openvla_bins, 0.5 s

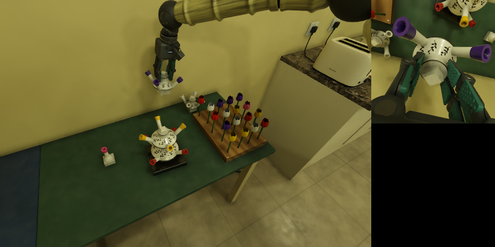R -93 -209 771, -20 65 73, -87 22 -44, 41. Base. Camera 706, 3 -69 -72

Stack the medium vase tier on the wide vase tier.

131 170 92 138 148 110 70 128 128 128
